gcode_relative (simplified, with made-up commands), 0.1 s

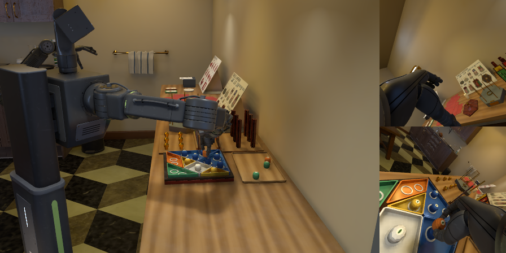R 461 -286 76, 3 4 -100, 43 90 5, 12, tips 13 22 104, 13 56 105, 5 38 53, -9 35 48, -18 34 43. L 397 430 397, 61 -22 -76, -72 26 -64, 81, tips 13 10 103, 18 -89 104, 3 -90 105, -11 -90 102, -24 -88 86. Base. Camera -541 -1108 606, 70 64 -31, 67 -74 0

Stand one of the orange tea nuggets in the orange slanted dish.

T1 G91 G1 X-16.3 Y18.8 Z-0.7 A0.1 B-0.1 C2.2 S0.0
T1 M100 (little) -0.3 1.0 -0.8
